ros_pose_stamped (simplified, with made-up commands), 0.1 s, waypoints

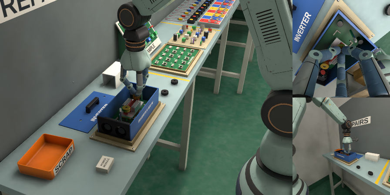R 407 -71 88, -1 0 -100, -99 -16 1, 4, tips 0 -10 147, 8 5 146, -9 5 146. Base. Camera 48 700 613, 33 -77 -54, -92 -39 0
pose: {position: {x: 0.4066, y: -0.0707, z: 0.0876}, orientation: {x: 0.763, y: -0.646, z: -0.003, w: 0.002}}
gripper: {position: 0.0039}
thumb: {thumb_x: 0.0000, thumb_y: -0.0102, thumb_z: 0.1466}
index: {index_x: 0.0084, index_y: 0.0049, index_z: 0.1464}
middle: {middle_x: -0.0086, middle_y: 0.0050, middle_z: 0.1463}
base: {forward: 0.0000, left: 0.0000, turn_left: 0.000}

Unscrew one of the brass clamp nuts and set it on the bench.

pose: {position: {x: 0.4067, y: -0.0707, z: 0.0793}, orientation: {x: 0.763, y: -0.647, z: -0.003, w: 0.002}}
thumb: {thumb_x: 0.0000, thumb_y: -0.0095, thumb_z: 0.1470}
index: {index_x: 0.0087, index_y: 0.0051, index_z: 0.1465}
middle: {middle_x: -0.0089, middle_y: 0.0053, middle_z: 0.1465}
base: {forward: 0.0000, left: -0.0001, turn_left: 0.000}
